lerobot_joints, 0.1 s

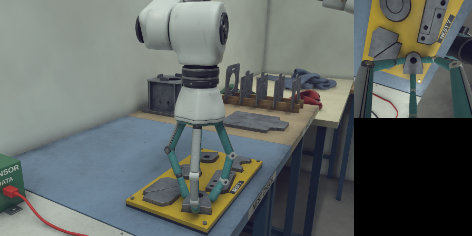R joints 107 11 -113 111 -83 66 108, 344 75 890, 0 1 -100, -98 22 0, 40, tips 0 -25 199, 23 14 200, -23 13 200. Torso joints 344. Base. Camera 153 537 1185, 43 -86 -28, -89 -45 0
{"j1.pos": 107.5, "j2.pos": 11.2, "j3.pos": -113.0, "j4.pos": 111.1, "j5.pos": -82.6, "j6.pos": 66.2, "j7.pos": 108.1, "grip.pos": 23, "thumb_x.pos": 0.0, "thumb_y.pos": -25.4, "thumb_z.pos": 199.3, "index_x.pos": 22.9, "index_y.pos": 14.1, "index_z.pos": 200.1, "middle_x.pos": -23.0, "middle_y.pos": 13.3, "middle_z.pos": 200.3, "t1.pos": 344.3, "forward.pos": 0.0, "left.pos": 0.0, "turn_left.pos": 0.0}

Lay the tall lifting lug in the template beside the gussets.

{"j1.pos": 107.3, "j2.pos": 11.2, "j3.pos": -113.1, "j4.pos": 111.0, "j5.pos": -82.8, "j6.pos": 66.1, "j7.pos": 108.2, "grip.pos": 14, "thumb_x.pos": 0.0, "thumb_y.pos": -13.5, "thumb_z.pos": 196.1, "index_x.pos": 9.8, "index_y.pos": 5.3, "index_z.pos": 196.2, "middle_x.pos": -9.7, "middle_y.pos": 4.2, "middle_z.pos": 196.2, "t1.pos": 344.3, "forward.pos": 0.1, "left.pos": -0.2, "turn_left.pos": 0.0}
